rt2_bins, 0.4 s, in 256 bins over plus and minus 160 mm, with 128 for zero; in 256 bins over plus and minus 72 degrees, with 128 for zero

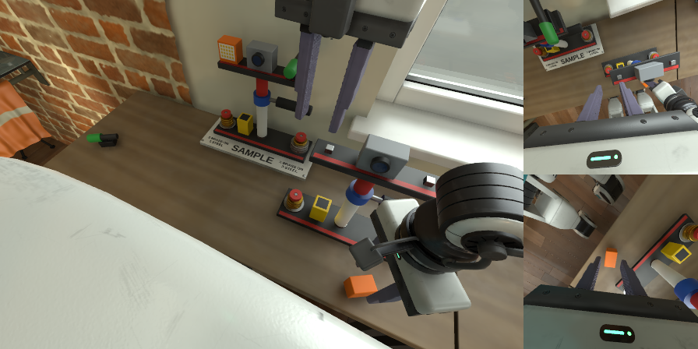R 305 -86 76, 0 0 -100, 84 54 0, 47. L 408 87 290, 1 -1 -100, -8 -100 0, 41. Base. Head 28 54. Camera 134 34 513, 52 28 -81, 47 -88 0

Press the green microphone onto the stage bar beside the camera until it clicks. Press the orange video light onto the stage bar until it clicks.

0 128 128 128 128 128 128 162 120 214 101 128 128 110 173 128 128 128 128 128
